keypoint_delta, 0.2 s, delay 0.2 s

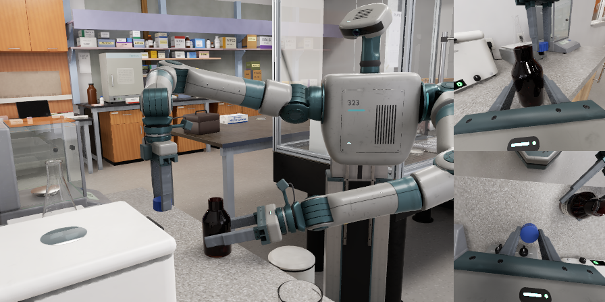R -176 332 951, -1 100 1, 50 1 -87, 45. L -47 395 883, -98 21 6, 6 0 100, 69. Camera 1351, -1 21 98, 100 3 0

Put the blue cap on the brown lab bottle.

R576442420492500478510499518 L500499500499501490501501510
